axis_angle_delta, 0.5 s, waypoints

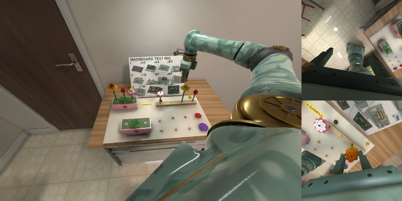R 392 -564 227, -5 -1 -100, 27 -96 0, 41. L 455 190 445, 0 0 -100, 0 -100 0, 110. Base. Camera 116 -53 606, 52 -45 -73, -65 -76 0

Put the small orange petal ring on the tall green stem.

right position: 0.4 -0.4 -1.5; rotation: -1.00 -0.03 -0.06 0.6; gripper: 3.5
left position: 0.0 0.0 0.0
base: 0.0 0.0 0.0
